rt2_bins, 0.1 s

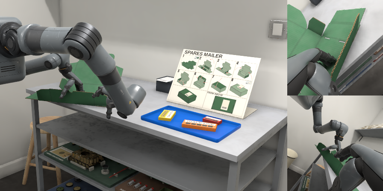R 375 -295 872, 12 60 -79, 14 78 62, 96, tips 16 -13 122, 29 105 124, 6 107 125, -18 107 121. L 435 -15 836, -29 3 -96, -95 10 29, 96, tips 17 13 122, 29 -106 123, 6 -107 125, -18 -107 121. Base. Camera -570 -1278 1307, 75 60 -28, 63 -78 2

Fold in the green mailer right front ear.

0 128 128 128 128 128 128 0 128 128 128 128 128 128 128 128 128 128 128 128 128 128 128 128 128 128 0 128 128 128 128 128 128 128 128 128 128 128 128 128 128 128
